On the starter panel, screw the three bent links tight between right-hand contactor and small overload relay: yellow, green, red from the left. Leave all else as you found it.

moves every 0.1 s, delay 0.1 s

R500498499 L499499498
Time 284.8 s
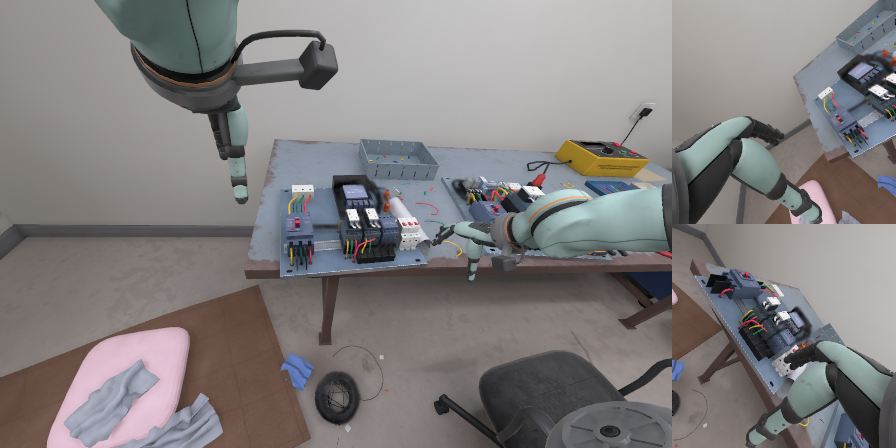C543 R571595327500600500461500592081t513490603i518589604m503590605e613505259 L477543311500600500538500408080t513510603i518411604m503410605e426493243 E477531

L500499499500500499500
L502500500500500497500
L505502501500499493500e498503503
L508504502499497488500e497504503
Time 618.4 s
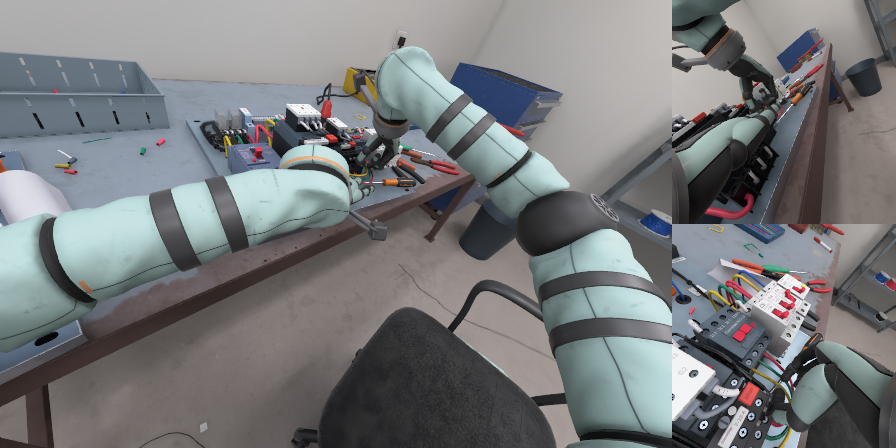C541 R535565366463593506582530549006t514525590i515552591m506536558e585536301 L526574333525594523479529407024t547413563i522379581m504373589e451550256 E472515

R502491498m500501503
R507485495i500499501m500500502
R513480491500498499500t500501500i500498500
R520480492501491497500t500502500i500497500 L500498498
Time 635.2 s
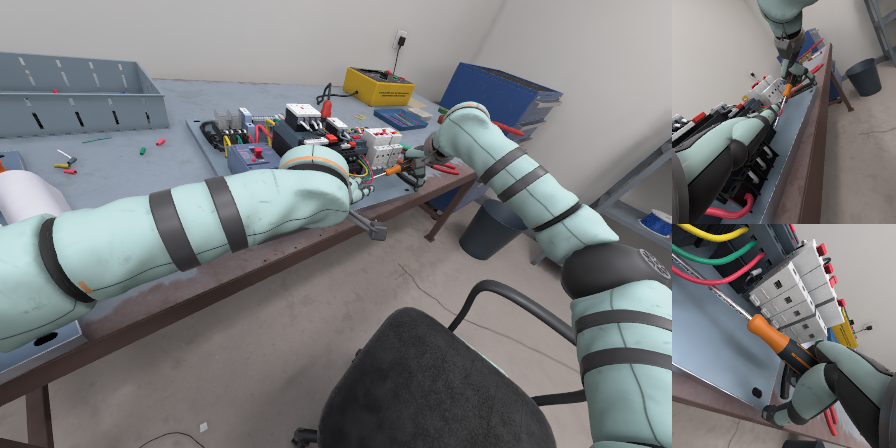C541 R569573378526596508469500595007t509513605i517532558m506534554e605545292 L526574333525594523479529407024t547413563i522379581m504373589e451550256 E472515

R501498499m499506497
R509493505503498498500m498506497
R519487513505495495500m498506497
R524481518507493493500m498506497
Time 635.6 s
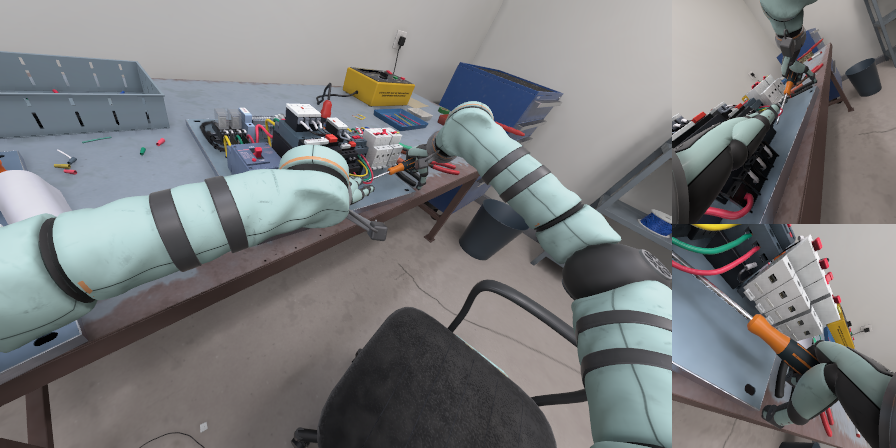C541 R573571381529595513466498594007t509513605i517531557m504534553e606545292 L526574333525594523479529407024t547413563i522379581m504373589e451550256 E472515

R523476519510492492500
R514469516514489488500m501506497
R502461511518485484500m502505498
R493457506520483483500m504506498
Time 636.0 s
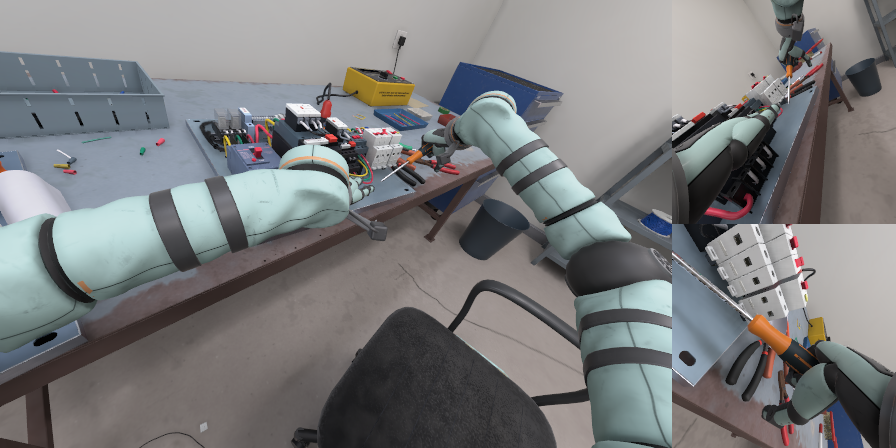C541 R579558390541584536449488585007t509513605i516531557m504533552e606543291 L526574333525594523479529407024t547413563i522379581m504373589e451550256 E472515

R489458502520483483500
R486459498519483483500
R481460495519483483500
R475460490520483483500
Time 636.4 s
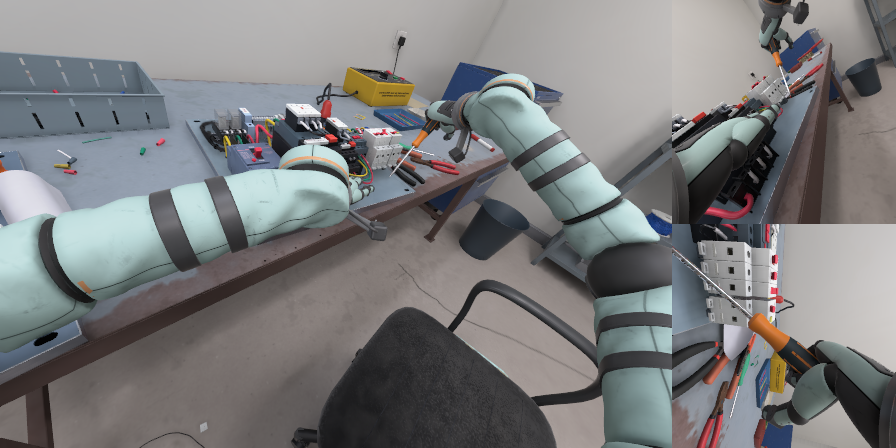C541 R573540391545557569425483564007t509513605i517531557m507533553e610540288 L526574333525594523479529407024t547413563i522379581m504373589e451550256 E472515

R470461485520483483500
R466462481519483483500
R464464478519482483500
R464468476519481484500
